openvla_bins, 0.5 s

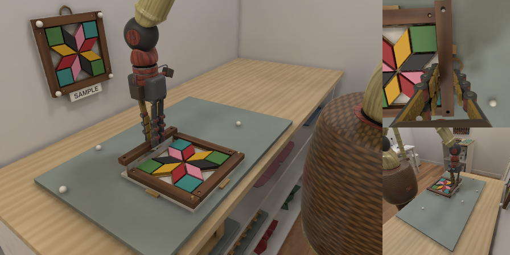R -108 25 805, 4 88 46, -80 -25 54, 24. Base. Camera 477, -4 -89 -46

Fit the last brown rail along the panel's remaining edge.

129 130 129 128 128 127 0 128 128 128
